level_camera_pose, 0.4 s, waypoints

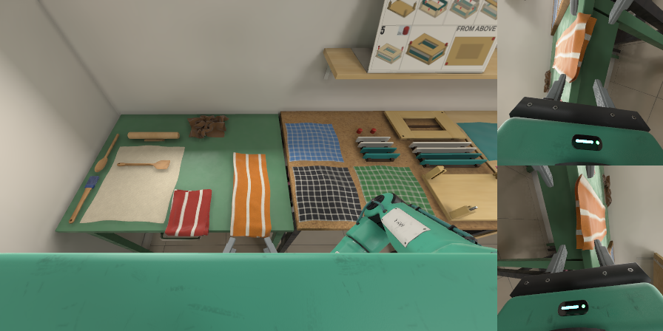R 67 726 152, -31 33 89, 0 -94 35, 56. L -58 722 149, 31 34 89, 0 94 -35, 56. Base. Head 0 55. Camera 1506, 0 82 57, 100 0 0
R517681288469533589500406535056 L485680287531534589500594465056 B500500500 E500500

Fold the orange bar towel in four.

R514682300470533589500406535056 L487681298531534589500594465056
